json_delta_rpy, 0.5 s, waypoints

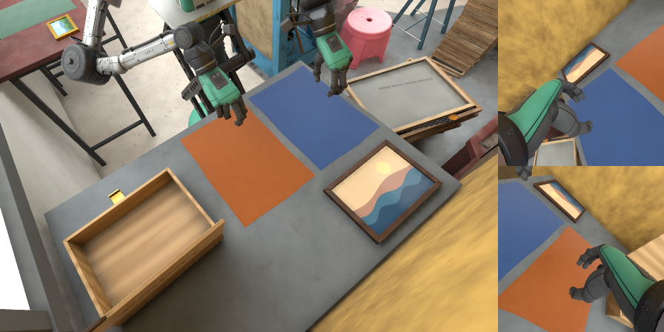R 444 -183 945, 1 -1 -100, 100 7 1, 49, tips 15 14 124, 24 78 125, 6 79 125, -10 40 67, -21 39 60. L 539 77 956, 1 -1 -100, -100 9 -1, 49, tips 15 -14 124, 24 -78 125, 6 -79 125, -10 -40 67, -21 -39 60. Base. Camera 894 -417 1537, -42 25 -87, 60 80 -6

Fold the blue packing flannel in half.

{"right": {"position": {"x": 64.7, "y": 143.5, "z": -70.0}, "rotation": {"roll": -0.3, "pitch": -0.6, "yaw": 4.7}, "grip": 0.47, "thumb": {"thumb_x": 0.0, "thumb_y": 2.1, "thumb_z": -0.2}, "index": {"index_x": 0.0, "index_y": -1.1, "index_z": -0.2}, "middle": {"middle_x": 0.0, "middle_y": -2.5, "middle_z": 0.0}, "ring": {"ring_x": 0.0, "ring_y": 0.1, "ring_z": -1.1}, "little": {"little_x": 0.0, "little_y": -1.0, "little_z": 0.0}}, "left": {"position": {"x": -19.3, "y": 83.8, "z": -75.4}, "rotation": {"roll": -0.2, "pitch": -1.0, "yaw": -5.1}, "grip": 0.46, "thumb": {"thumb_x": 0.0, "thumb_y": -2.1, "thumb_z": -0.2}, "index": {"index_x": -0.1, "index_y": 1.6, "index_z": -0.2}, "middle": {"middle_x": 0.0, "middle_y": 2.5, "middle_z": 0.0}, "ring": {"ring_x": 0.0, "ring_y": 0.0, "ring_z": -0.1}, "little": {"little_x": 0.0, "little_y": -1.0, "little_z": 0.0}}}
